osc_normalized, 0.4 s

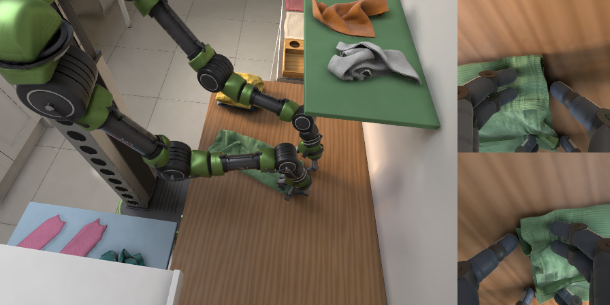R 653 -136 819, -2 14 -99, -93 36 7, 34, tips 0 -26 145, 12 25 146, -12 26 146. L 686 -29 819, -10 -7 -99, 82 -57 -5, 36, tips 0 27 146, 12 -26 146, -12 -26 147. Base. Camera 477 -573 1766, -7 51 -86, 99 14 0

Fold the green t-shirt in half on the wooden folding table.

[-0.015, 0.005, 0.000, 0.000, 0.000, 0.000, 0.71, 0.000, 0.079, -0.018, 0.000, -0.054, -0.009, 0.000, -0.052, -0.014, -0.008, 0.008, 0.002, 0.000, 0.000, 0.000, 0.54, 0.000, -0.022, 0.000, 0.000, 0.013, -0.003, 0.000, 0.021, 0.000, 0.000, 0.000, 0.000]
